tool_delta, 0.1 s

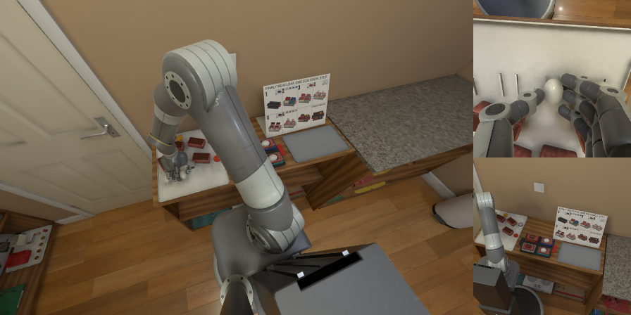R -278 747 393, 0 100 0, -96 0 -29, 28, tips 0 -24 175, 30 22 177, 0 28 178, -30 23 177. Base. Camera 790, 0 84 55, 100 0 0

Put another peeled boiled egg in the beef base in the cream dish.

R500500494500500500484t500506499i500497500m500492499r500497500 B500500500
